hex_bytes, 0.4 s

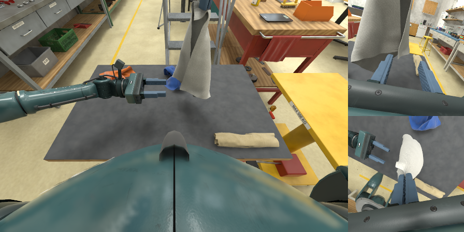R 76 96 406, -15 99 0, 75 11 65, 2. L -40 320 353, 100 1 1, 1 1 -100, 50. Base. Head 0 54. Camera 1300, 0 81 58, 100 0 0

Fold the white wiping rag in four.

800800800800800800FFF7BA79B9AF800800800AA7800800800800800
